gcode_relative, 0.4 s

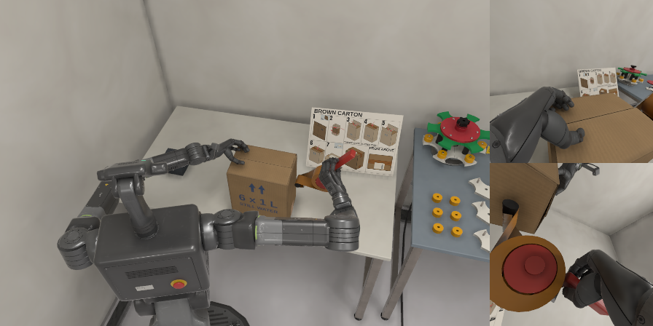R 337 -644 1097, 88 -47 1, 40 76 52, 16, tips 14 29 124, 20 61 125, 4 60 126, -12 59 121, -28 58 109. L 488 -307 1051, -17 -70 -70, -89 41 -19, 50, tips 20 -18 124, 21 -83 125, 4 -83 125, -11 -96 122, -25 -89 109. Base. Camera -660 -279 2228, 69 -2 -73, -10 -99 -7

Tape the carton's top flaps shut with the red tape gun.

T1 G91 G1 X4.1 Y7.6 Z-3.6 A10.4 B-5.1 C-0.5 S1.2
T1 M100 (thumb) 1.2 0.6 0.1
T1 M100 (little) 0.9 -1.7 -0.9
T2 G91 G1 X0.0 Y0.0 Z0.0 A0.0 B0.0 C0.0 S56.6
T2 M100 (thumb) 0.6 1.3 -0.7
